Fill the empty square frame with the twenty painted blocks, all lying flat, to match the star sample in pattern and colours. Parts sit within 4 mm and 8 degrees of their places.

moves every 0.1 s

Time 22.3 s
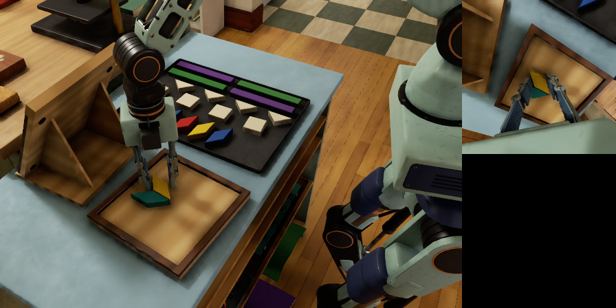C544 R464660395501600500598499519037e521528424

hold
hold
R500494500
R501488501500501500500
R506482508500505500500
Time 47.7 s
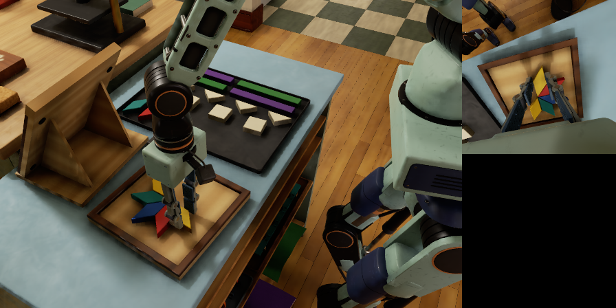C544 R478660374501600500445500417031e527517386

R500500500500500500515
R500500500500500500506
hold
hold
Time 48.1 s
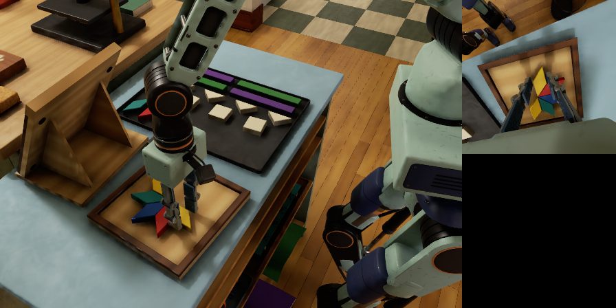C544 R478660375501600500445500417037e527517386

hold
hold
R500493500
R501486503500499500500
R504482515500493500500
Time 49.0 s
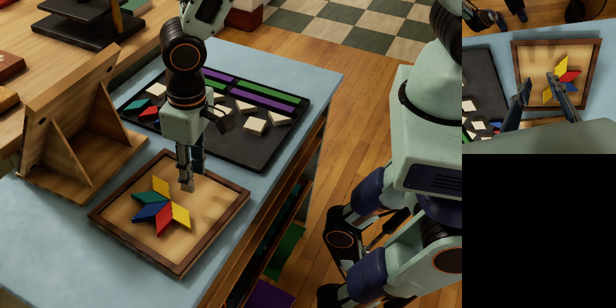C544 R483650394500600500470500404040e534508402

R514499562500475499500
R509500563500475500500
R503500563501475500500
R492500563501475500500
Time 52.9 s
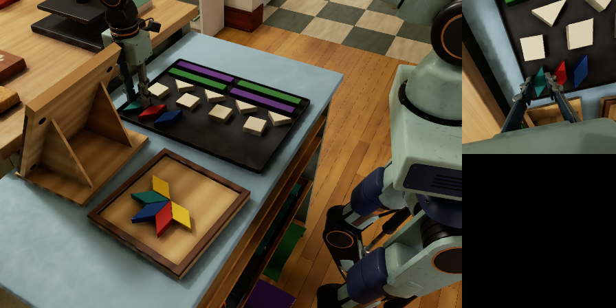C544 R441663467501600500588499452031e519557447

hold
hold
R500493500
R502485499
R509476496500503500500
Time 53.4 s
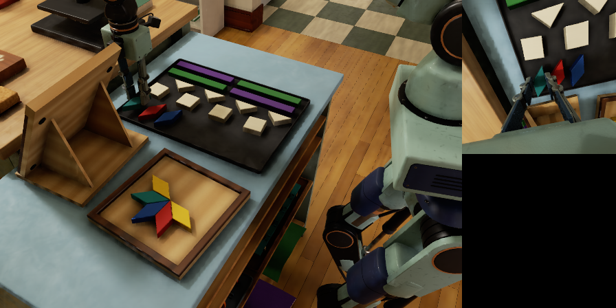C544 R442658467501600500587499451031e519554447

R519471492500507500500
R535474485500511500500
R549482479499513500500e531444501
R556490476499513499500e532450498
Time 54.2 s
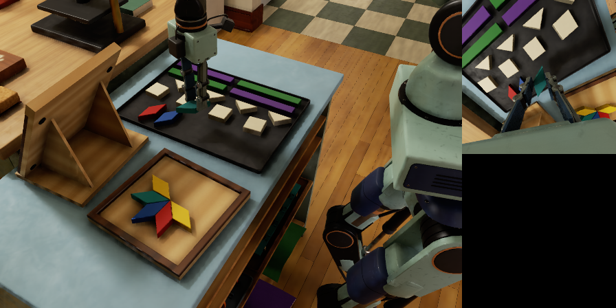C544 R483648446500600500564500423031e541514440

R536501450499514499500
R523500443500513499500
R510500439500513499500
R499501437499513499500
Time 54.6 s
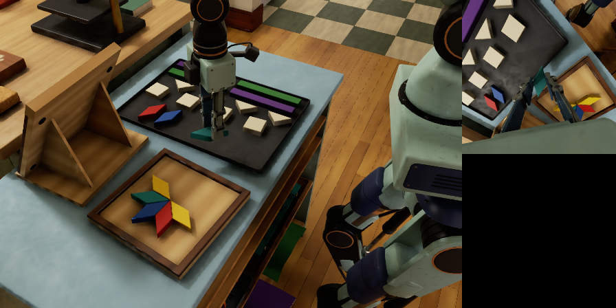C544 R491648420500600500546500411031e542505425

R492501438499513499500
R489502439499513500500
R488504440499513500500
R490507448500511500500
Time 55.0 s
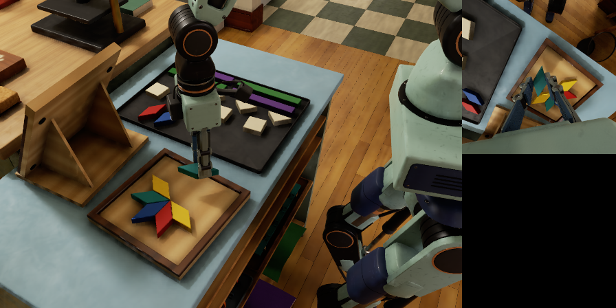C544 R487649396501600500530500404031e536507409

R492509459500509500500
R495510476499506501500
R498510489499503501500
R499507496
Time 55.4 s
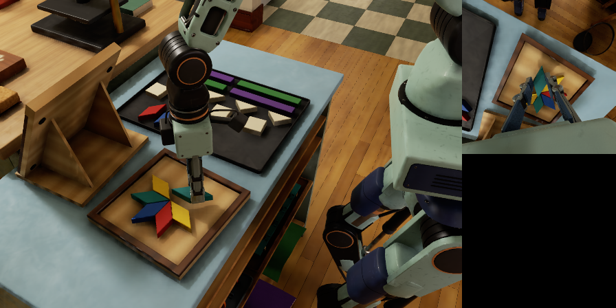C544 R484653384501600500520500402031e532510401

hold
R500501500
hold
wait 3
R499501500
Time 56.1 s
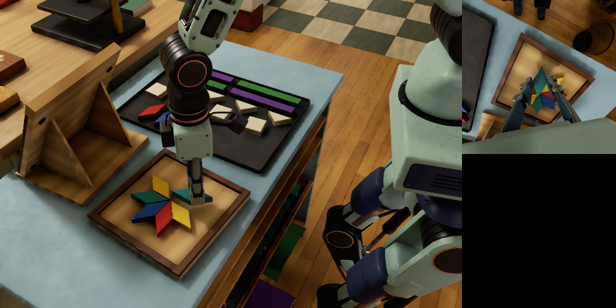C544 R484654384500600500520500402031e531511401

R499503499
R499505499
R499505499
R500505500
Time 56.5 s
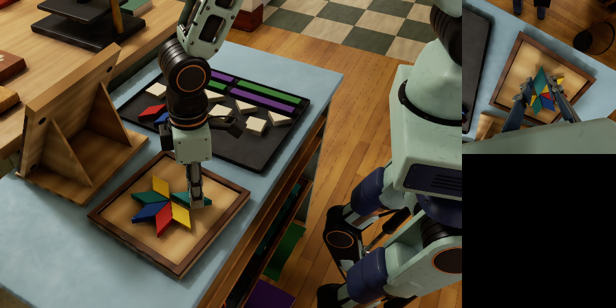C544 R484656383501600500520500402031e530512400

R500506500
R500506500
R500505499
R499505499
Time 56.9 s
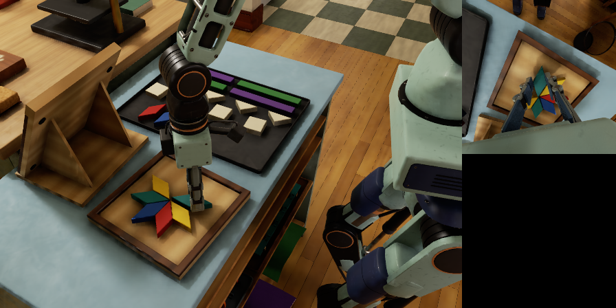C544 R484658383501600500520500402031e528513400

R499505498
R499504498
hold
R500501499
hold
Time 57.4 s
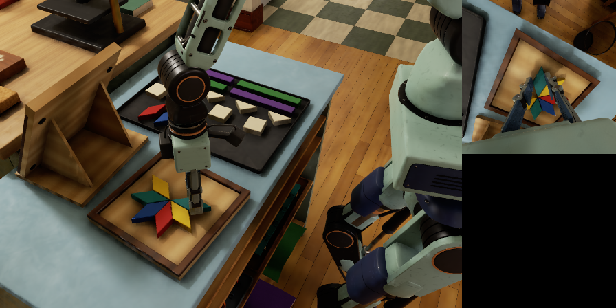C544 R483660383501600500520500402031e527515399

hold
R500501500500500500514
R500501500500500500506
hold
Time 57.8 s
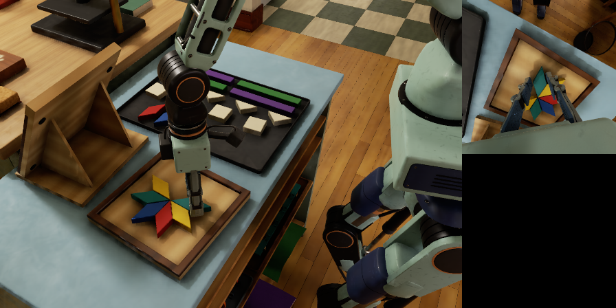C544 R483660383501600500520500402037e527515399

hold
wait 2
R500493500
R499485503500499500500
R496481516500494500500
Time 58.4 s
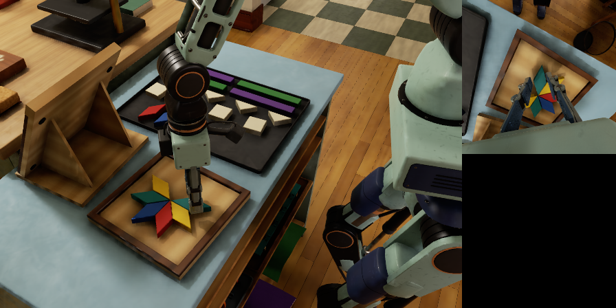C544 R483657383500600500521500402037e529513400

R492482530500489500503
R487487545500485500500
R483491556500481500500
R482495561500480500500
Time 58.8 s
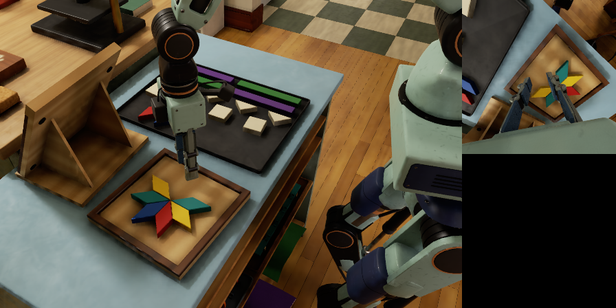C544 R478651402500600500542500409040e532511414

R482498562500480500500
R482500561500479500500
R482501562500479500500
R483502561501480500500
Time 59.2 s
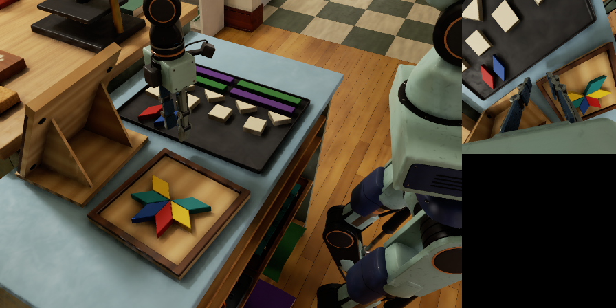C544 R470650429501600499568499427040e532517432

R483504559501481501500e501522537
R485507551501483501500
R488510542501486501500
R492511524500490501500
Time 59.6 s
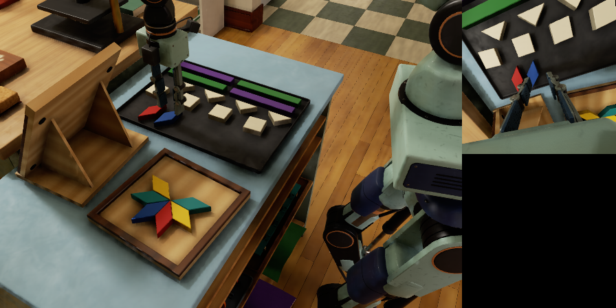C544 R464653450500600500583499445040e532527446

R496511511500494500500
R498507504
R499503501
R500500501501500501500
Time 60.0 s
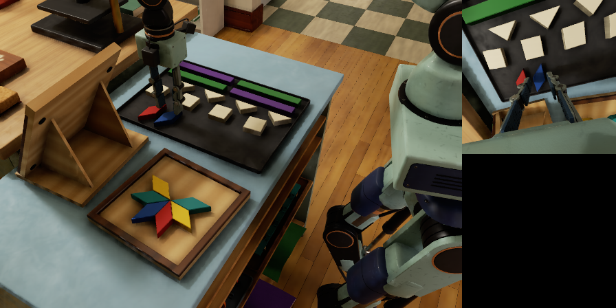C544 R463656455501600499587499452040e531531448

R500500500
hold
hold
hold
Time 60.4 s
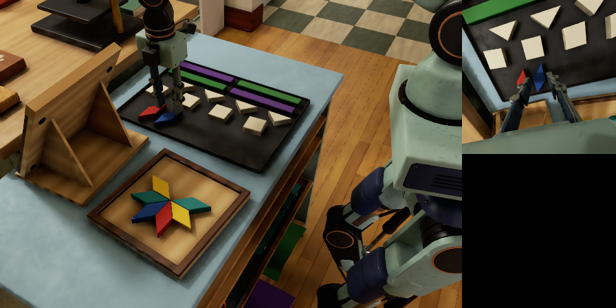C544 R463656455500600500588500452040e531531448

R500503500
R500506499
R500510499
R500512499499500499500
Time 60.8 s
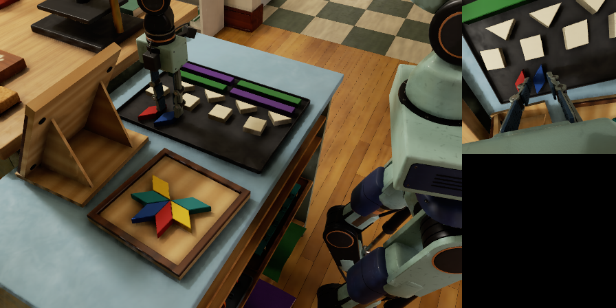C544 R463660455500600500588500452040e531532448

R500510500
R500507500500500500500
R499504500
hold
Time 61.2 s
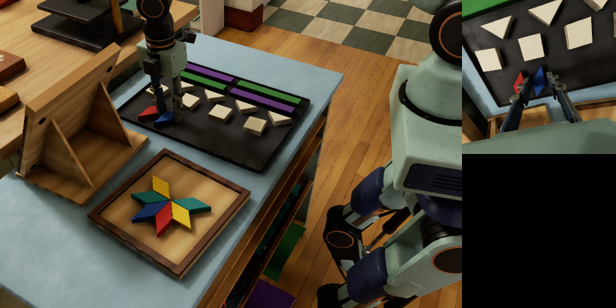C544 R462662455501600499588499452040e529535449

R499500501
R500500501500500500487
hold
R500500500
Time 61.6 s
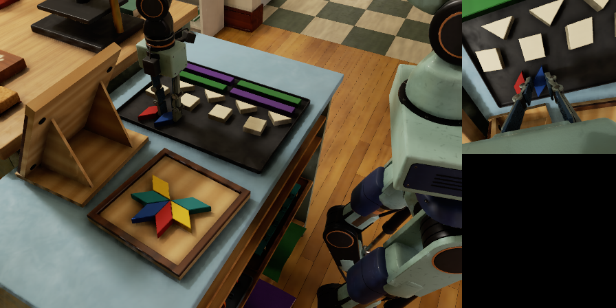C544 R462662455501600499588499452031e529535449

hold
hold
hold
R500494500
R500486498
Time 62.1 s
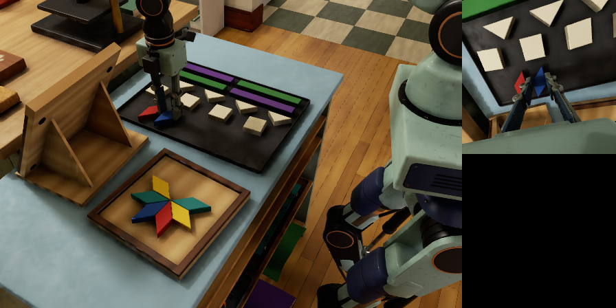C544 R462661455501600499588499452031e530534449

R503477492
R506472483500501500500
R510475468500502500500
R514482453
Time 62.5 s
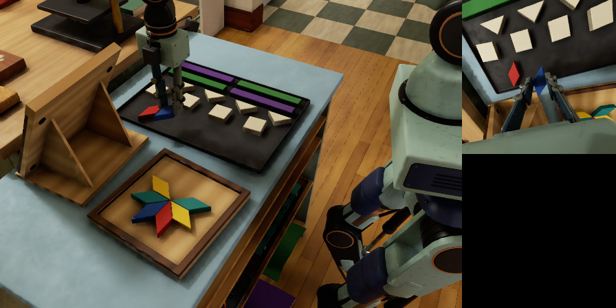C544 R465651447500600500587500450031e533524444

R516490446500502499500
R518495443500502499500
R518498442499502500500
R518500443499502500500
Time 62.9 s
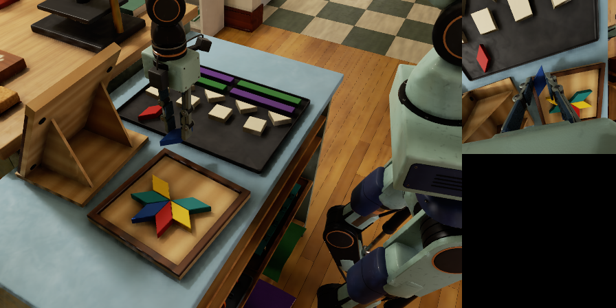C544 R473648419500600500585500447031e534515431

R518502443499502499500
R516504445500502499500
R514507454500502500500
R511510465
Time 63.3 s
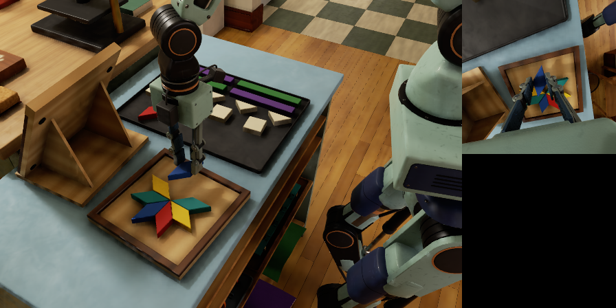C544 R480650397500600500584500445031e533511418

R507511479
R503510490
R501507496499501500500
R500503499
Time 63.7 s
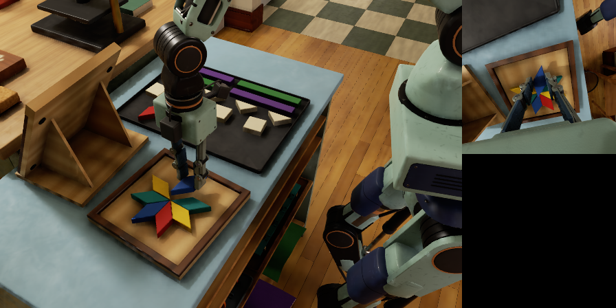C544 R481654392500600500583500444031e530513414

R500501500
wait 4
R500501500
R500503500
R501505500
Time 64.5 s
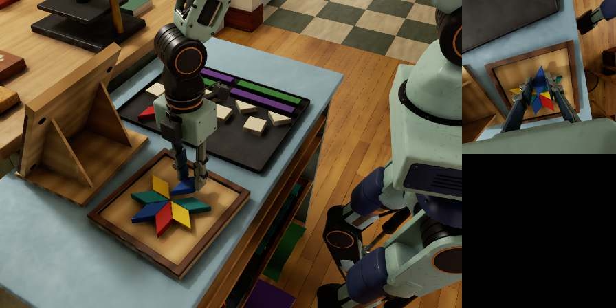C544 R481655392500600500583500444031e530513414

R500505500501500500500
R500506500
R500506500
R500505500
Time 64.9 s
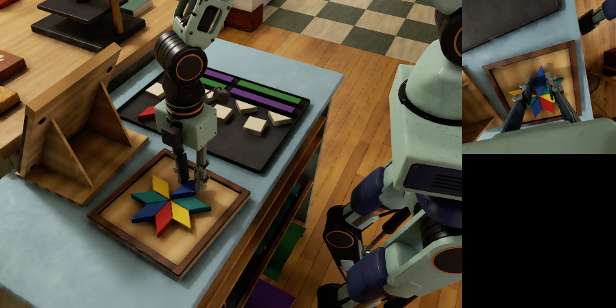C544 R481657392500600500583500444031e528515413

R500505500
R499505499
R499505498
R499503498
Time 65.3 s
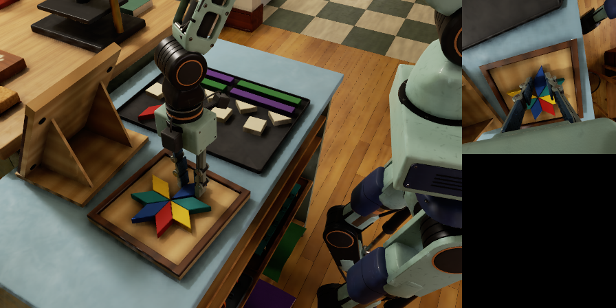C544 R481659392500600500583500444031e527516413

R499502499
R499501499
hold
hold
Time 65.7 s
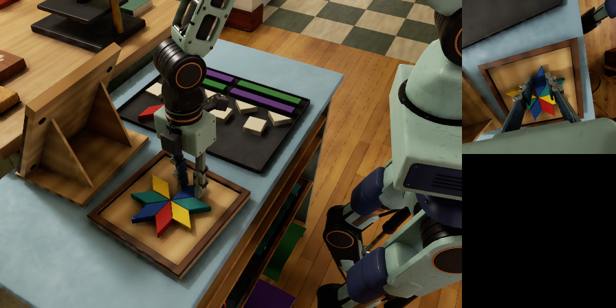C544 R481660392500600500583500444031e526517412

hold
R500500500500500500515
R500500500500500500506
hold
hold
